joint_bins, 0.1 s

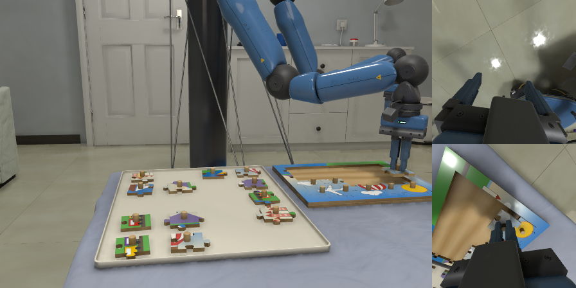R joints 3 28 76 0 -104 -90, 596 -245 53, -1 0 -100, 100 -6 -1, 11. L joints 28 17 97 0 -113 -28, 473 428 72, 0 0 -100, 0 -100 0, 94. Torso joints 327. Base. Camera 698 -1242 322, -52 82 -24, 85 53 0

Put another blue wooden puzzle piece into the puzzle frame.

128 128 128 128 128 128 2 128 128 128 128 128 128 255 128 128 128 128
